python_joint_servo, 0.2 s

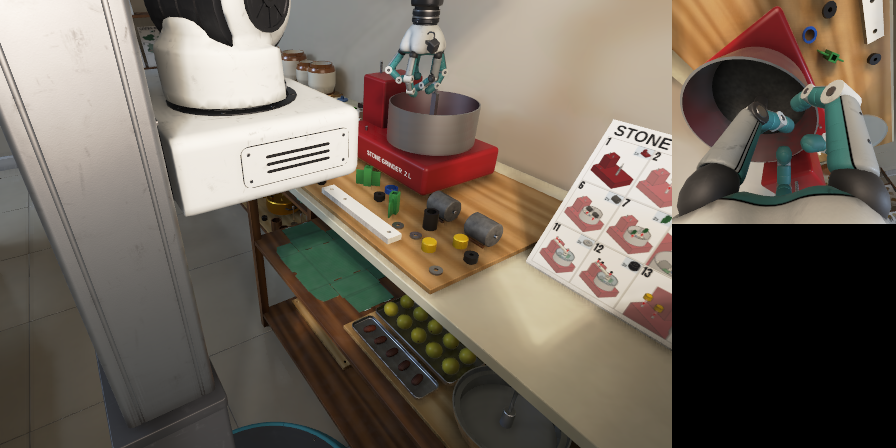R joints -28 46 80 0 54 -68, 618 300 1081, 0 0 -100, -10 99 0, 24, tips 0 6 132, 25 -8 139, 16 22 108, -16 22 109, -25 -8 139. Torso joints 854. Base. Camera -96 -476 1347, 45 72 -53, 85 -53 0
arm.servo_j([-0.493, 0.797, 1.399, -0.004, 0.942, -1.179])
arm.gripper.move(0.024)
arm.move_thumb(0.000, 0.006, 0.132)
arm.move_index(0.025, -0.008, 0.139)
arm.move_middle(0.016, 0.022, 0.108)
arm.move_ring(-0.016, 0.022, 0.109)
arm.move_little(-0.025, -0.008, 0.139)
torso.move(0.854)
base.move(0.000, 0.000, 0.000)

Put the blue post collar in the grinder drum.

arm.gripper.move(0.032)
arm.move_thumb(0.000, 0.018, 0.123)
arm.move_index(0.028, -0.009, 0.143)
arm.move_little(-0.029, -0.009, 0.143)
